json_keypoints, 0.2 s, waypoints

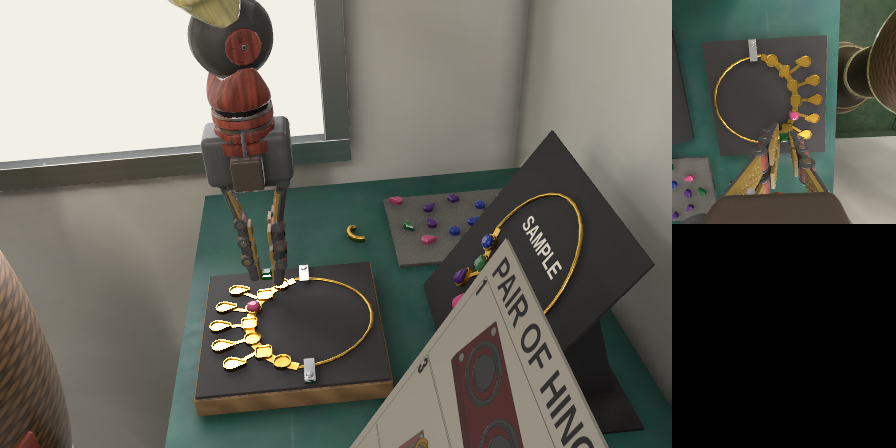R 360 285 76, 0 0 -100, -94 -35 0, 14. Camera 660 -314 567, -27 79 -55, 96 29 -6
{"arm": {"points": [359.9, 285.4, 195.8, 376.5, 291.5, 75.9, 344.3, 279.4, 75.8]}}

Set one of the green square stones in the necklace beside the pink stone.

{"arm": {"points": [356.2, 278.6, 191.8, 370.9, 283.4, 71.8, 341.9, 272.5, 71.8]}}
